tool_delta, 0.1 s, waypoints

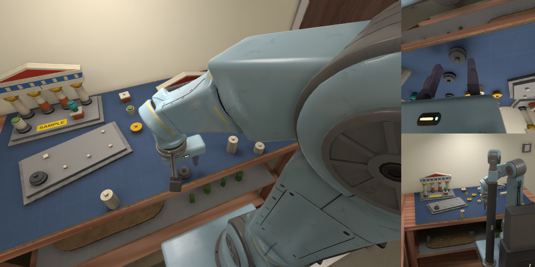R -66 448 271, 0 100 0, -93 0 -38, 50. Base. Camera 505, 0 75 66, 100 0 0

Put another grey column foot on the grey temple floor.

R499500519500500499500 B500500500
